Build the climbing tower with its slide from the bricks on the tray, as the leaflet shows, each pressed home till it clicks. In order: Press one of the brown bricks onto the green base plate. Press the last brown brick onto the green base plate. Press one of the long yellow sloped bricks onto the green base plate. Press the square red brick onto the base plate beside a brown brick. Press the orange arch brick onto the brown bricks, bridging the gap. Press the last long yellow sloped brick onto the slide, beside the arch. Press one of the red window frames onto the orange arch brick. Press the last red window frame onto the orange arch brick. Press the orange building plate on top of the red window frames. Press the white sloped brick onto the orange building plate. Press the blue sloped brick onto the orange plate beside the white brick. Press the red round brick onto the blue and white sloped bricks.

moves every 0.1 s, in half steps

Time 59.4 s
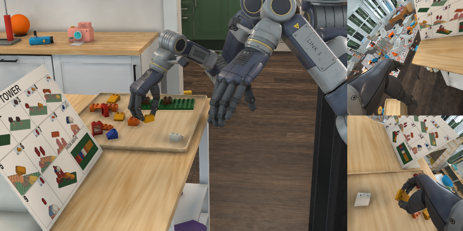C521 R471637617500600499413500451025t515527624i524567626m506567625r491541557l479540552e534624684 L526596507500600500578500562096t515512623i521394624m504394625r487393622l472396602e593600493

R527492564502566500500e548524484
R529494564502566498500e544520483
R529496565502566498500r500502499l500501500e539520480
R529496565502566500500e535518479
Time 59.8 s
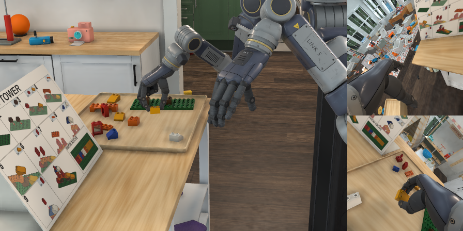C521 R477635631500600499400500499025t515527624i524567626m506567625r490543556l478541551e545629680 L526597507500600500578500562096t515512623i521394624m504394625r487393622l472396602e593600493

R529498564502566500500e528514478
R527500566502566500500e523510481
R527500566502564498500
R529500565502564498500
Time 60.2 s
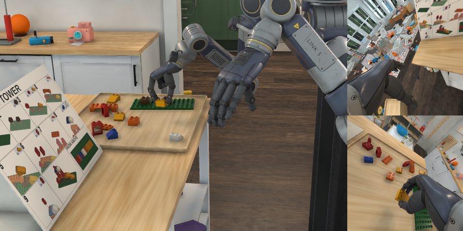C521 R483634645499600499412500547025t515527624i524567626m506567625r490543556l478542551e551632675 L526597507500600500578500562096t515512623i521394624m504394625r487393622l472396602e592600493

R526502556502556498500
R518504537502540500500
R511502526502528500500e508504478
R509500523502524498500e514510460
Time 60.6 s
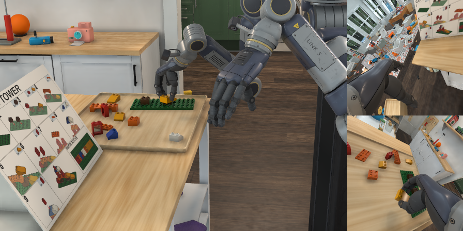C521 R486635653499600499429500571025t515527624i524567626m506567625r490543556l478542551e553633671 L526596507500600500578500562096t515512623i521394624m504394625r487393622l472396602e592600493

R511502522500522498500e521508453
R511502524500522500500e522506457
R511502524502522500500e517504462
R511502522502520500500e512504467
